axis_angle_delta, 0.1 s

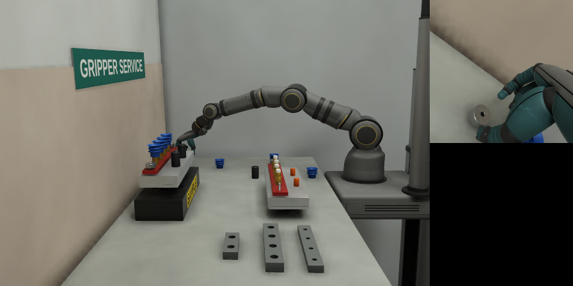R 705 -160 46, 8 -2 -100, 96 -25 9, 29, tips 13 10 104, 13 68 105, 5 36 62. Base. Camera 437 1407 413, 9 -98 -20, -100 -9 -3

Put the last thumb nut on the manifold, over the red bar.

position: 0.4 -0.1 -1.2; rotation: -0.03 0.01 -1.00 0.5; gripper: 2.1; thumb: 0.0 0.6 0.0; index: 0.0 -0.5 0.0; middle: 0.0 0.0 0.0
base: 0.0 0.0 0.0
